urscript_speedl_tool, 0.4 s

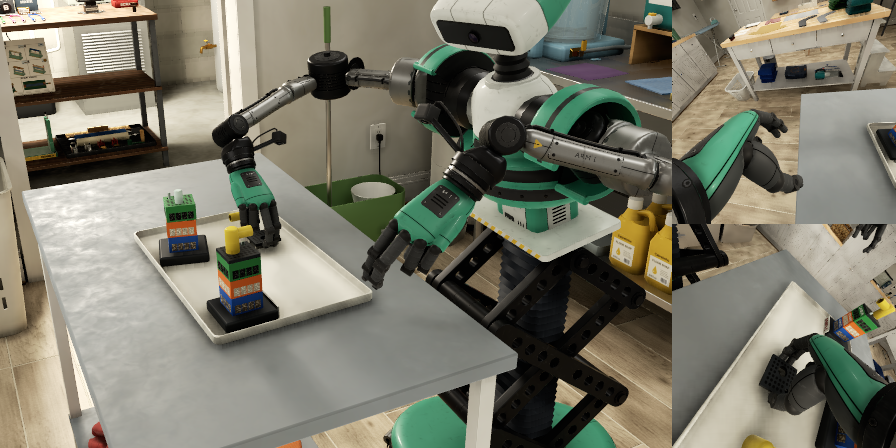R -154 662 1431, 0 100 0, 49 0 -87, 51, tips 15 13 124, 23 80 125, 6 80 125, -10 40 63, -21 39 57. L 72 476 929, -32 91 25, 62 1 78, 71, tips 15 -3 124, 24 -90 125, 6 -90 125, -10 -41 66, -21 -39 60. Base. Camera 685, 0 41 91, 100 1 0

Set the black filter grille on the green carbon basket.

speedl(in_tool([-0.040, 0.000, -0.144, 0.00, 0.00, 0.07]), a=5) # right
rq_move(158) # right
set_thumb([0.000, 0.002, 0.002]) # right
set_index([0.001, -0.003, -0.001]) # right
set_middle([0.000, 0.000, 0.000]) # right
set_ring([0.000, 0.000, -0.007]) # right
set_little([-0.001, 0.000, -0.006]) # right
speedl(in_tool([0.000, 0.000, 0.000, 0.00, 0.00, 0.00]), a=5) # left
rq_move(65) # left
set_thumb([0.000, 0.000, 0.000]) # left
set_index([0.000, 0.000, 0.000]) # left
set_middle([0.000, 0.000, 0.000]) # left
set_ring([0.000, 0.000, 0.000]) # left
set_little([0.000, 0.000, 0.000]) # left
set_base([0.000, 0.000, 0.000])
